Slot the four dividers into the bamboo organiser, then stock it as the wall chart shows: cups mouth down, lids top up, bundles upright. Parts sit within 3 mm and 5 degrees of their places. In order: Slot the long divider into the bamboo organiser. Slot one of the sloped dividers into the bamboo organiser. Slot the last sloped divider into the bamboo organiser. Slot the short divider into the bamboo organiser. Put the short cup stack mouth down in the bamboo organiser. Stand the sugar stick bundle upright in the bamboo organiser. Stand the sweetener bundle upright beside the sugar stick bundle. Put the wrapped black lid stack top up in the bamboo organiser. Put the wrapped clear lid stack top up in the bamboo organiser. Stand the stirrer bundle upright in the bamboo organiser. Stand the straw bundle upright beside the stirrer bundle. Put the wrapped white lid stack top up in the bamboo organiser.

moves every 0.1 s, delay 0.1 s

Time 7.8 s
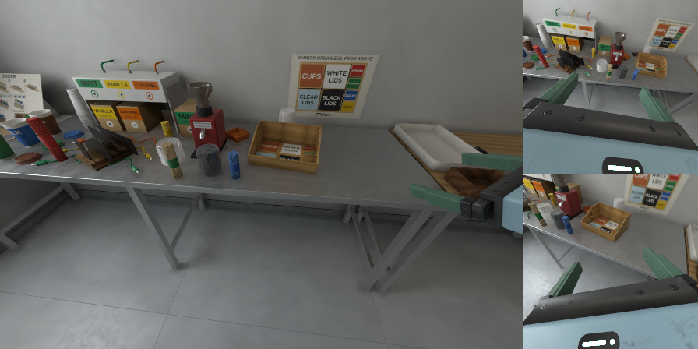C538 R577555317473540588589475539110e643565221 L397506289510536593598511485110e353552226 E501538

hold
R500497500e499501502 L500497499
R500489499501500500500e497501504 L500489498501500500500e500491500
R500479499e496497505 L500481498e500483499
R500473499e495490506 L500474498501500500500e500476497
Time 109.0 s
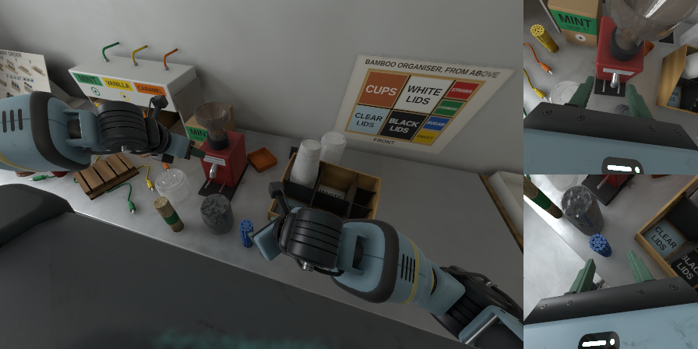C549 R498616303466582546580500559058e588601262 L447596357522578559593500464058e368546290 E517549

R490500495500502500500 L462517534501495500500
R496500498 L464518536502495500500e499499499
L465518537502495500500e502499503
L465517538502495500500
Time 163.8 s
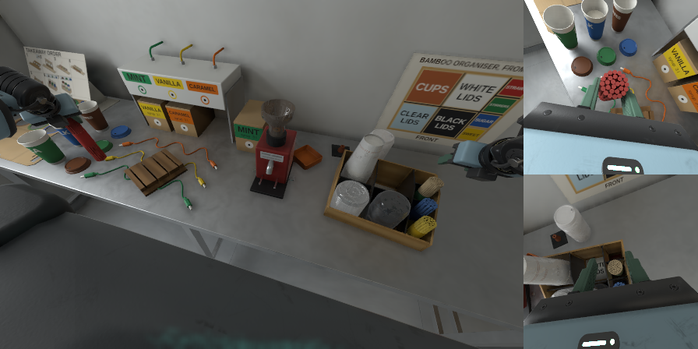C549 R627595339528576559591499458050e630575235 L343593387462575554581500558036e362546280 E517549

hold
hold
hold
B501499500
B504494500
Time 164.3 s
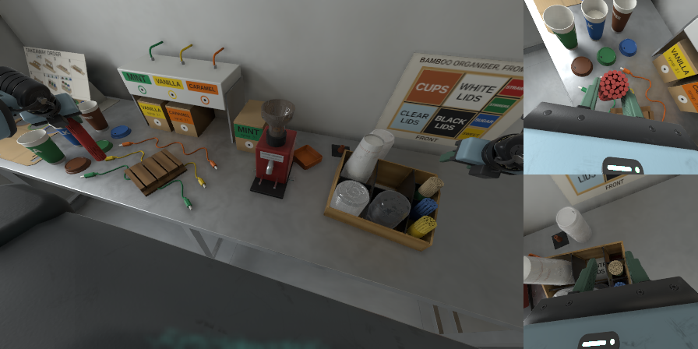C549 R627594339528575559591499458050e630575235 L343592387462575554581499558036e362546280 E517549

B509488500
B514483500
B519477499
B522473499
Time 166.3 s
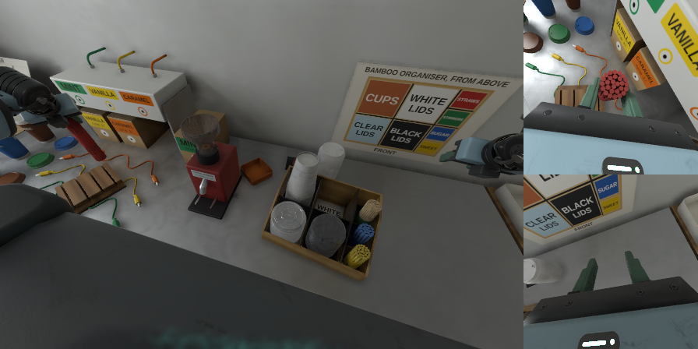C549 R627594339528575559591499458050e631575236 L343593387462575554581499558036e363546281 E517549

hold
hold
hold
L508495495500502500500
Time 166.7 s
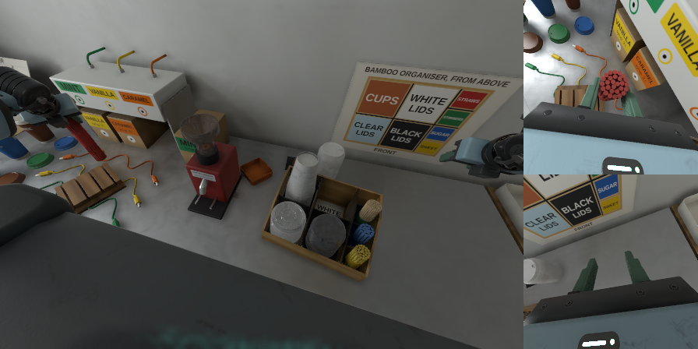C549 R627594339528576559591499458050e630575236 L343592387462575554581499558036e362546280 E517549

L517489489500504500500
L527482483500505500500
L533478479500507500500
L538475477500508500500
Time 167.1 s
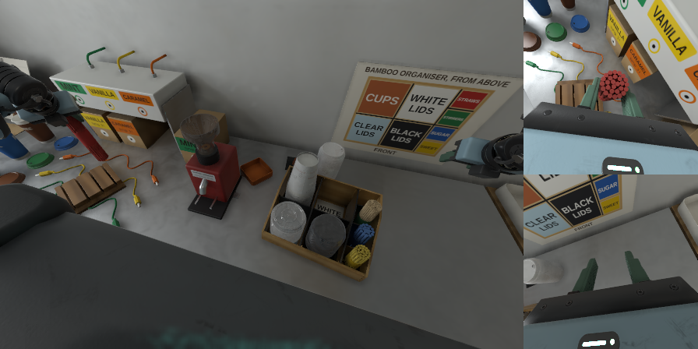C549 R627594339528575559591499458050e630575236 L352587381465575556585500553036e360547275 E517549

L540475475500509500500
L541474474500509500500
L541474474500509500500
L542474475499509500500
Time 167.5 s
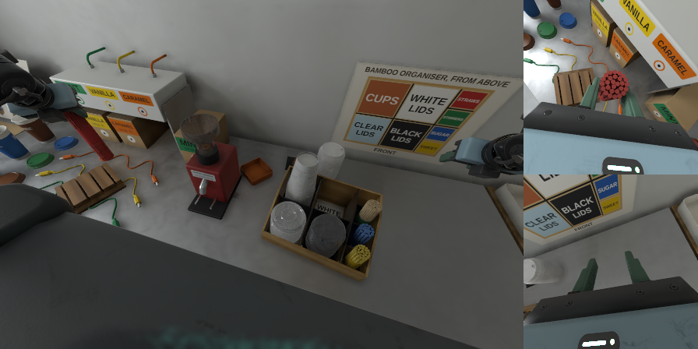C549 R627594339528576559591499458050e630575236 L369576370473574561591499541036e357549267 E517549

L542474475499509499500e498503496
L542474474499509499500e499502499
L542474474500509500500e500499501
L542473474500509500500e501496504
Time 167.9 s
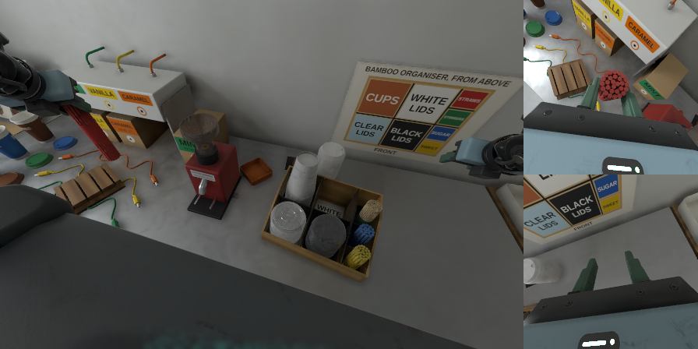C549 R627593339528576559591499458050e630575235 L387564359481575564596499529036e356549264 E517549

L542475474499509500500e502495509
L543475475499509500500
L543474475500509500500
L542474474500509499500
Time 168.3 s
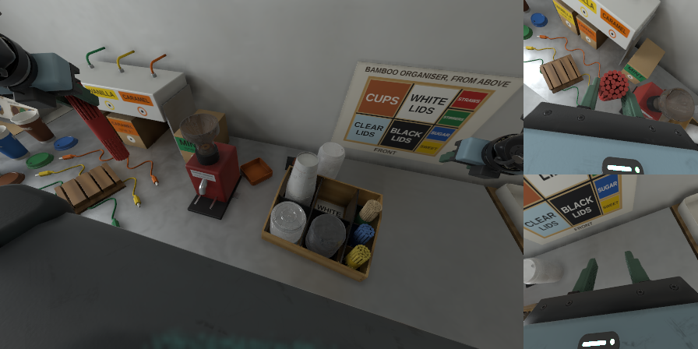C549 R627594339528576559591499458050e630575235 L405553348490575566599500516036e357547268 E517549

L542474474499509499500
L543475475499509500500
L545476476500510500500
L547478476499510500500e516471523
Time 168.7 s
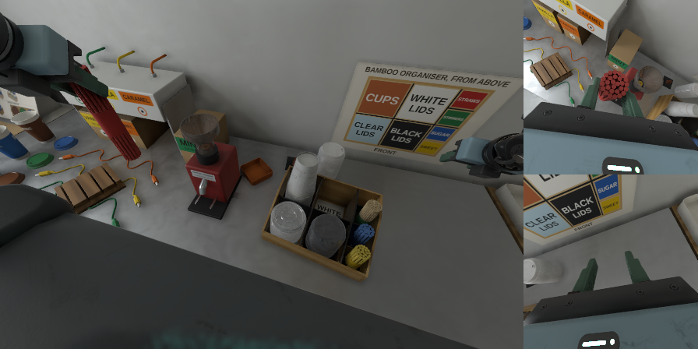C549 R627593339528575559591499458050e630575235 L423542337498574567600500503036e361540276 E517549

L549481478499510500500
L551485481500510500500
L553491483499511499500
L554495486499511499500e529471526
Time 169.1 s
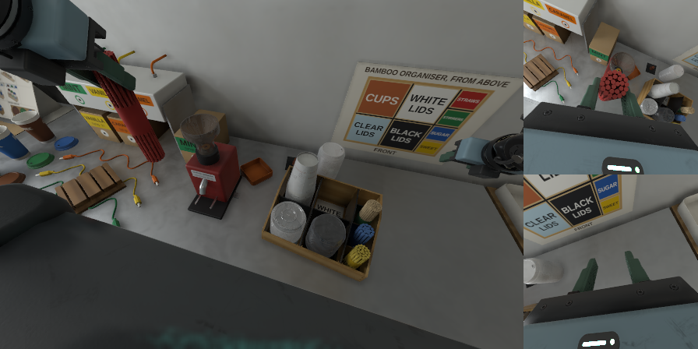C549 R627594339528576559591499458050e630575236 L445535328508575566599500488036e369527288 E517549

L555500490500510500500e532470525
L555505493500510500500e536474525
L555509496500510500500e538479525
L554513500500510500500
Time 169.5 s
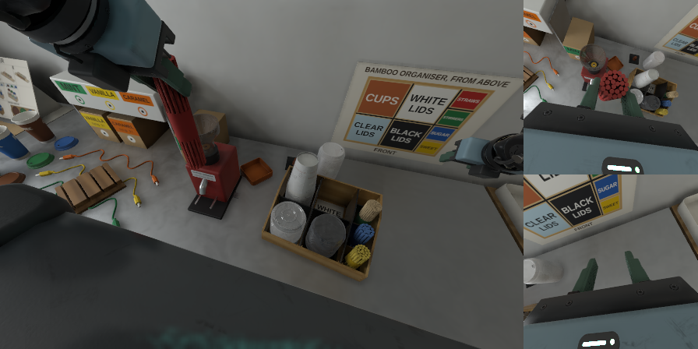C549 R627594339528576559591499458050e630575236 L469535323518575564596500473036e383514299 E517549

L553516502500510499500
L552519504500510499500
L551520505500509500500e540497521
L551521505500509500500
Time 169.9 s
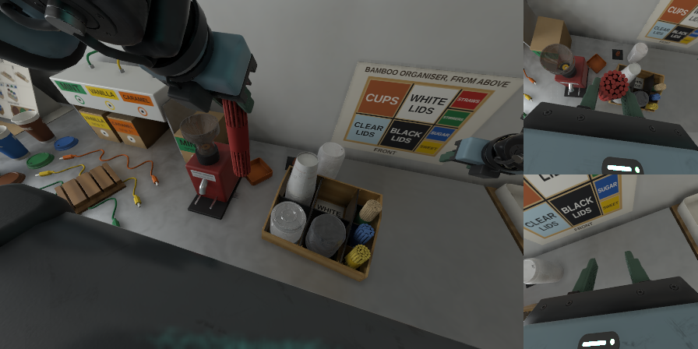C549 R627594339528576559591499458050e630575236 L492542324527575561591500459036e401510310 E517549

L551521505500509500500
L551520505500509499500
L551520506500509499500e540507513
L551521506501509500500
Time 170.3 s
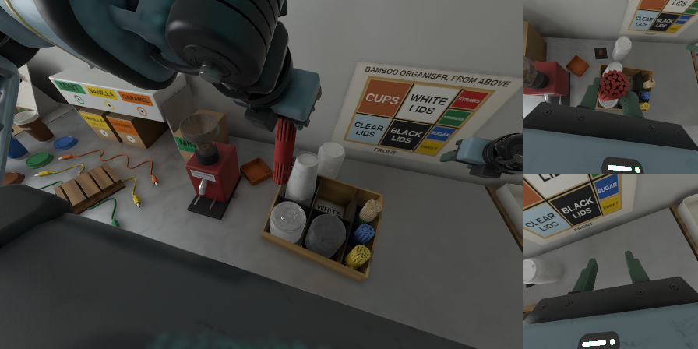C549 R627593339528576559591499458050e630575235 L514551326534575556585500448036e420511317 E517549

L551520506501509500500
L551521505500509499500
L551520506500509499500
L551520506500509500500e539513502
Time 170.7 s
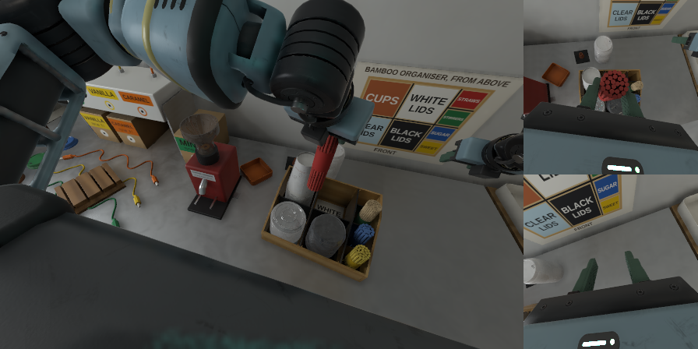C549 R627594339528576559591499458050e630575235 L537560328541575552578500437036e438516321 E517549

L551520506500509500500
L551520506501509499500
L550521506501509499500
L549519506501509500500
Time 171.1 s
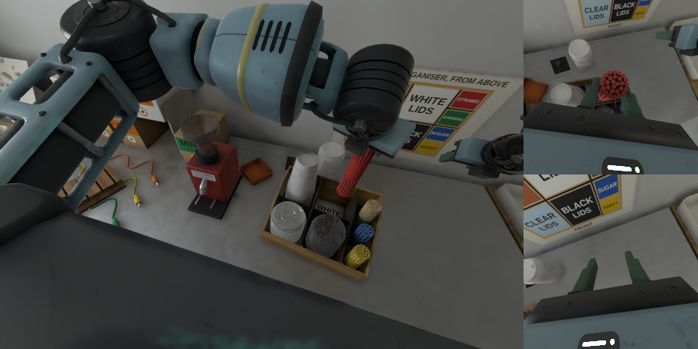C549 R627594339528576559591499458050e630575236 L559570331548575546569501427036e456523322 E517549

L545518506500508500500
L536515505500506499500
L526510504501505499500
L515506504501503500500
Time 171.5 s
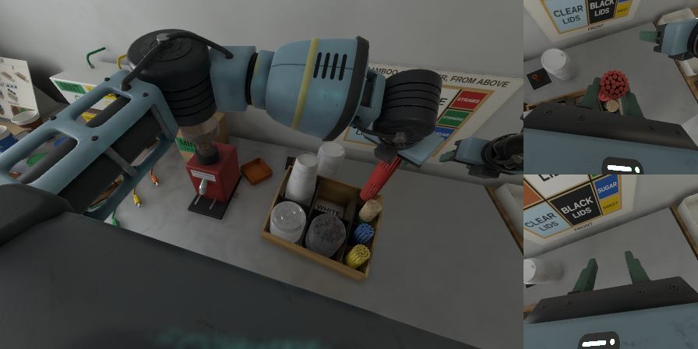C549 R627594339528576559591499458050e630575236 L577577332552575540560501420036e471531319 E517549

L507502503
L502501501
L501500501
Le499497500
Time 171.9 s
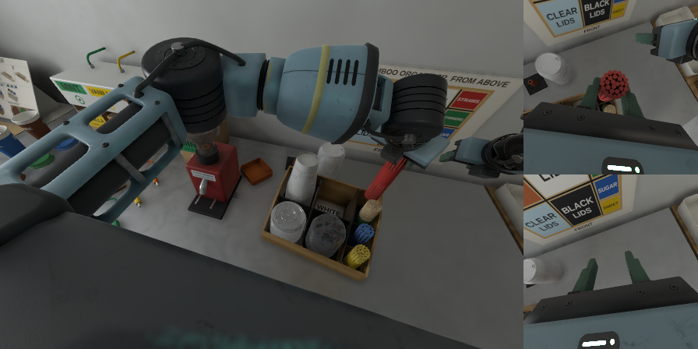C549 R627594339528575559591499458050e630575236 L580578333553575540559501419036e475533317 E517549

hold
hold
hold
hold
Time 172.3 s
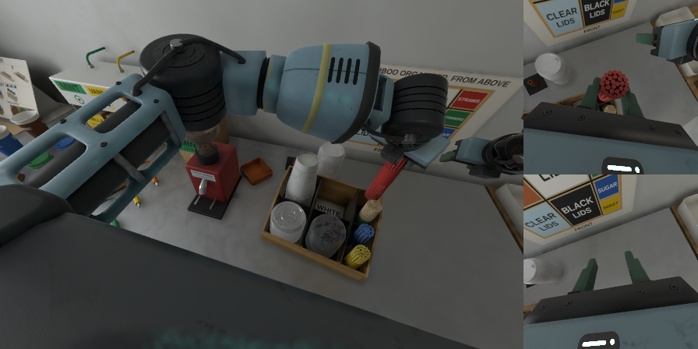C549 R627593339528575559591499458050e630575235 L580578333553575540559501419036e475532317 E517549

hold
L500510501500501500500
L500521501
L500530501
L500533500
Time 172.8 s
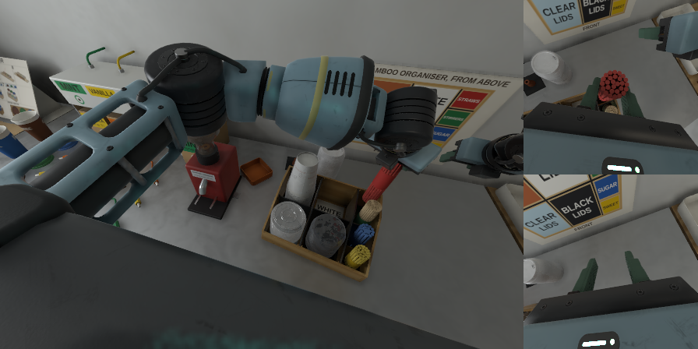C549 R627594339528576559591499458050e630575235 L580584333553575539558501419036e475534317 E517549

L500535500
L500535500
L500532500
L500528499e502514499
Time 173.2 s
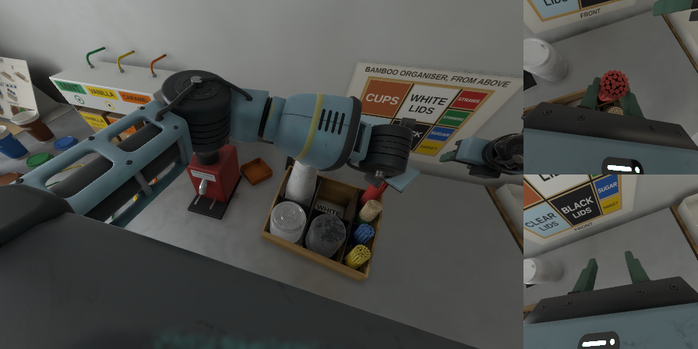C549 R627594339528576559591499458050e630575235 L580599334553575539558502419036e476543318 E517549

L500521499e502509499
L500514500e501507499
L500510500e500506499
L500508500e500504499
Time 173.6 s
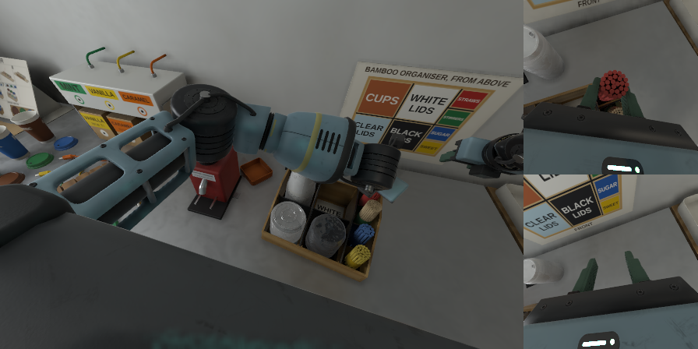C549 R627593339528575559591499458050e630575236 L580607334553575540558502419036e477548318 E517549

L500505500
hold
hold
L500500500499500500513
hold
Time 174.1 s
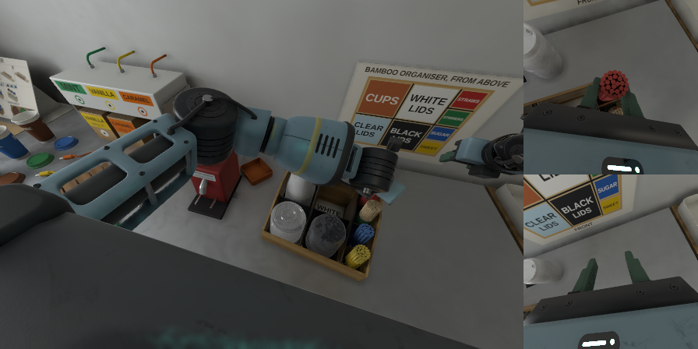C549 R627594339528576559591499458050e630575236 L580609334553575540558502419036e477549317 E517549

hold
hold
hold
hold
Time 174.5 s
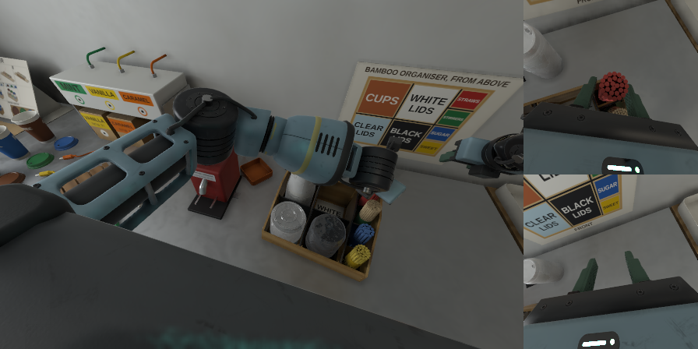C549 R627594339528576559591499458050e630575236 L580609334553575539558501419049e477549317 E517549

R492502505499498500540 L500490500
R482505510498496500540 L499477500
R472508515497493500540 L498464500
R465511519497492501537 L494458501
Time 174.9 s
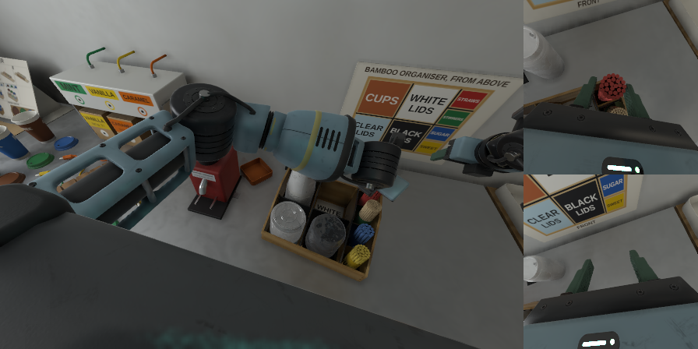C549 R623595341526576559592498461073e629576238 L580604334553575539558501419049e476547318 E517549

R460512521496491501500 L479463504500498500500e479474508
R456513523496490501500 L461473508500495500500e466477512
R455513524496489501500 L450481509499494501500e457482513
R455513524496489501500 L447486509499495501500e454486512
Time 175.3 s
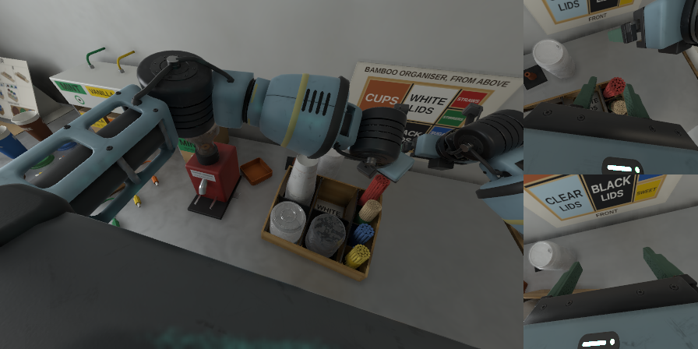C549 R606600351517580557596498474110e622578249 L571589335552575541561501421049e467537321 E517549

R456514523496489501500 L447489509498495501500e453488509
R456513523496489501500 L447489510498494501500
R456511524496490500500 L447487510499494501500
R456514523496490500500 L446489509499494502500
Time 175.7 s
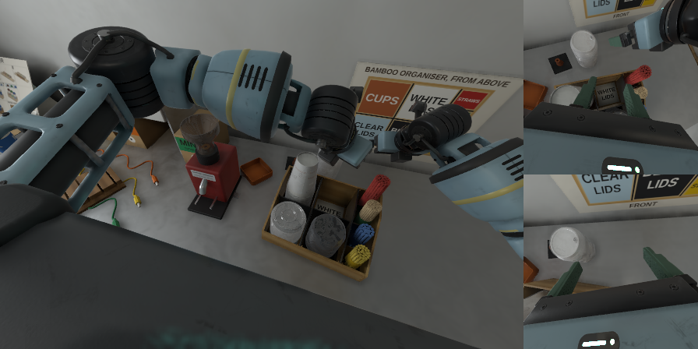C549 R587606361507584554600498490110e611579261 L548583339548576543567500426049e447531325 E517549

R459512521496490501500 L446488509499494502500e452490497
R464510518497491501500 L446488510499494502500e452490493
R473508513498493501500 L447489510498494501500e451493490
R481504510499496500500 L447487509499494501500
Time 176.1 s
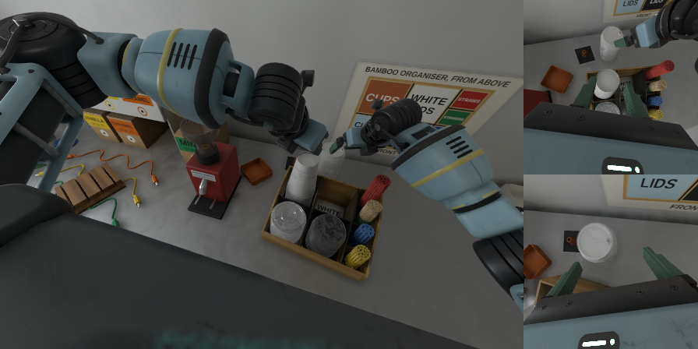C549 R570611370499587549600498505110e598577272 L524578343542578546574500432049e425527324 E517549

R489504505499498500500 L447489509499494502500
R496501502 L447488509499494502500
L447488509498494501500e454500479
L448488509499494501500e456499476
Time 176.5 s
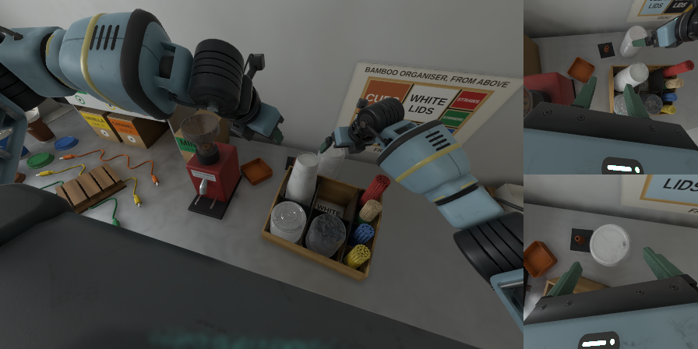C549 R564613373497588548600499509110e593576275 L501573347537579549579500439049e404527318 E517549

R500500500 L450489509499495501500
L455489508499495501500
L465493506499496501500
L476494504499497501500
